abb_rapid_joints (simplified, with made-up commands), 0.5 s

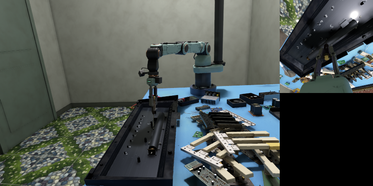R joints 27 77 -5 18 -22 75 -69, 528 -254 128, 13 -6 -99, -88 45 -14, 14. Camera 1275 -125 391, -93 -23 -28, -21 97 -10
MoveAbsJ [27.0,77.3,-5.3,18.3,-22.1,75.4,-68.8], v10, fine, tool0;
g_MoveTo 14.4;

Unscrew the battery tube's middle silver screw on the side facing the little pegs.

MoveAbsJ [25.3,72.3,-0.1,28.7,0.8,71.1,-10.3], v100, fine, tool0;
g_MoveTo 0.0;
